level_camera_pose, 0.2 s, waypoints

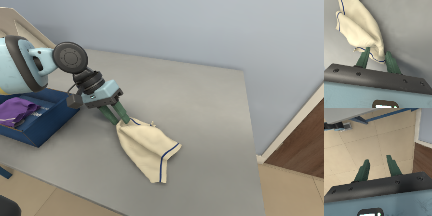R 369 229 118, 0 100 1, 31 -1 95, 46. L -132 338 320, 41 90 -13, -86 43 28, 42. Base. Head 18 42. Camera 380, 0 67 74, 100 0 0
R592557280500600501531499595046 L467585330541590487414543528042 B500500500 E500500

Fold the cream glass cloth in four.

R582558284500600501514499599045 L466581330
